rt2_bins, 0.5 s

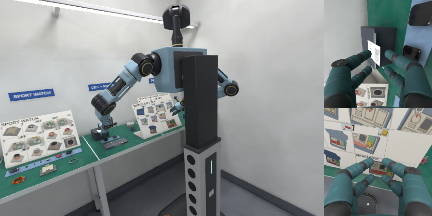R 347 -202 156, 73 15 -67, 19 -98 0, 14, tips 19 -15 131, 19 15 131, -19 15 131, -19 -15 131. L 604 339 92, 87 -2 -50, -50 1 -87, 23, tips 19 20 131, 19 -20 131, -19 -20 131, -19 20 131. Base. Camera -595 654 506, 77 -60 -23, -63 -77 -8

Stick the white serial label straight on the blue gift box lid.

0 128 128 128 128 128 128 224 128 128 128 128 128 128 128 128 128 128 128 128 137 127 124 128 128 128 202 128 128 128 128 128 128 128 128 128 128 128 128 128 128 128
